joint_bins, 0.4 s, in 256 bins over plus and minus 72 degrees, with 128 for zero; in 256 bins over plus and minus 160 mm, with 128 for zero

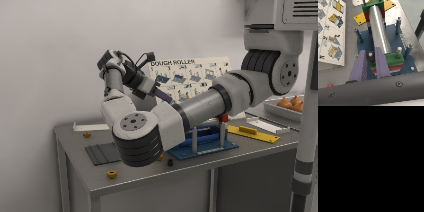R joints -50 70 77 116 -130 -88 -115, 548 -172 171, -59 -58 -56, -70 71 0, 16. Torso joints 688. Base. Camera 266 776 400, 30 -92 -25, -95 -31 0

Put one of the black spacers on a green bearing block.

127 127 130 128 130 128 129 1 128 128 128 128
